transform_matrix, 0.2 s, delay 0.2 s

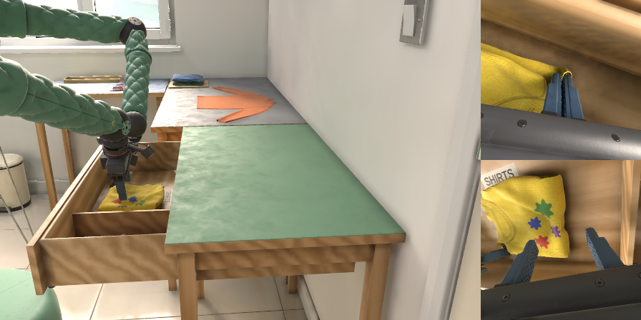R 612 -184 746, 0 31 -95, 1 -95 -31, 66. L 531 44 658, -33 -21 -92, -15 97 -17, 2. Base. Camera 856 -1258 1220, 7 93 -35, 100 -7 0
right matrix: 1.000 0.012 -0.002 0.612 0.012 -0.951 0.309 -0.184 0.002 -0.309 -0.951 0.746; gripper: 0.066
left matrix: -0.933 -0.147 -0.329 0.531 -0.078 0.974 -0.214 0.044 0.351 -0.173 -0.920 0.658; gripper: 0.002
base: 0.000 0.000 0.000

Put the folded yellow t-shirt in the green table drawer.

right matrix: 1.000 0.012 -0.001 0.612 0.012 -0.951 0.308 -0.184 0.002 -0.308 -0.952 0.746
left matrix: -0.929 -0.142 -0.341 0.528 -0.077 0.978 -0.196 0.048 0.361 -0.156 -0.919 0.656; gripper: 0.019
